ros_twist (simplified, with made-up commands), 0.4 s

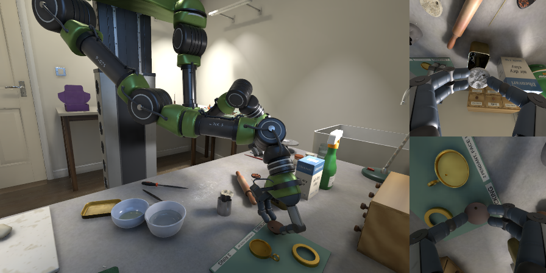R 649 130 23, -1 0 -100, -96 27 1, 30, tips 0 -24 130, 12 23 131, -12 23 131. L 508 278 141, 42 0 -91, 0 100 0, 27, tips 0 23 128, 12 -21 131, -12 -22 131. Base. Camera 855 -279 360, -76 60 -25, 61 79 5

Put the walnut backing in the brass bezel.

right_twist: {linear: {x: 0.002, y: -0.012, z: 0.023}, angular: {x: 0.12, y: -0.12, z: -1.12}}
right_gripper: {position: 0.015}
right_thumb: {thumb_x: 0.000, thumb_y: 0.000, thumb_z: 0.000}
right_index: {index_x: 0.000, index_y: 0.000, index_z: 0.000}
right_middle: {middle_x: 0.000, middle_y: 0.000, middle_z: 0.000}
left_twist: {linear: {x: 0.000, y: 0.000, z: 0.000}, angular: {x: 0.00, y: 0.00, z: 0.00}}
left_gripper: {position: 0.013}
left_thumb: {thumb_x: 0.000, thumb_y: 0.000, thumb_z: 0.000}
left_index: {index_x: 0.000, index_y: 0.000, index_z: 0.000}
left_middle: {middle_x: 0.000, middle_y: 0.000, middle_z: 0.000}
cmd_vel: {linear: {x: 0.000, y: 0.000}, angular: {z: 0.000}}
